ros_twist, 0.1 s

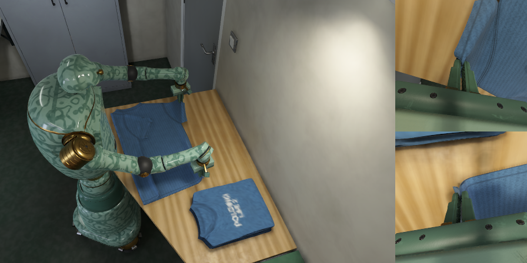R 569 -177 53, 0 1 -100, -97 -26 0, 5. L 538 341 92, 0 0 -100, -96 -27 0, 5. Base. Camera 332 -958 1381, 16 62 -77, 98 -19 5

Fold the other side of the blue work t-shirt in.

right_twist: {linear: {x: -0.035, y: -0.008, z: 0.034}, angular: {x: 0.00, y: 0.00, z: 0.00}}
right_gripper: {position: 0.007}
left_twist: {linear: {x: -0.087, y: -0.028, z: 0.068}, angular: {x: 0.00, y: 0.00, z: 0.00}}
left_gripper: {position: 0.007}
cmd_vel: {linear: {x: 0.000, y: 0.000}, angular: {z: 0.00}}
